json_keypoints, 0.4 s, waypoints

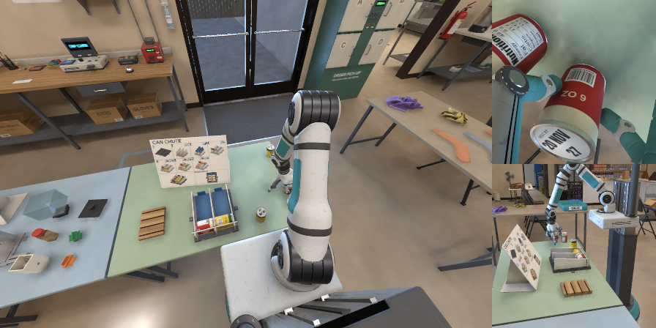R 444 -205 52, -15 -31 -94, 90 -44 0, 51, tips 0 -33 146, 109 -36 132, 20 27 146, -20 27 146, -109 -35 132. Base. Camera 17 166 879, 61 -16 -77, -26 -97 0
{"arm": {"points": [461.3, -168.1, 165.1, 411.9, -189.5, 52.2, 475.7, -220.4, 52.4], "thumb": [0.0, -32.7, 146.4], "index": [109.4, -35.7, 132.0], "middle": [20.2, 27.3, 146.4], "ring": [-19.7, 27.2, 146.5], "little": [-109.3, -35.5, 131.9]}, "base": [0.0, 0.0, 0.000]}

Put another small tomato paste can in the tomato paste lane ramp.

{"arm": {"points": [460.5, -168.1, 203.8, 418.3, -182.3, 88.9, 469.8, -203.3, 86.1], "thumb": [0.0, -24.5, 142.9], "index": [99.9, -32.6, 139.0], "middle": [15.6, 20.8, 144.0], "ring": [-15.1, 20.8, 144.1], "little": [-100.3, -32.4, 138.5]}}
